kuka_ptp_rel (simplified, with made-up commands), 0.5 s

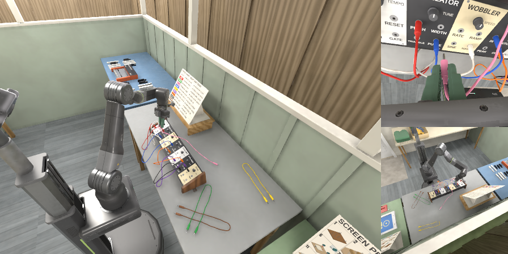R joints -44 41 69 0 87 -154, 467 301 173, -21 -21 -96, 32 -94 13, 9. Torso joints 461. Base. Camera 164 -660 1012, 37 66 -65, 88 -47 2

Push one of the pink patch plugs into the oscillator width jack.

PTP_REL {A1 0.96, A2 4.20, A3 -0.07, A4 -0.05, A5 -4.16, A6 -0.89}
GRIP(0.2)
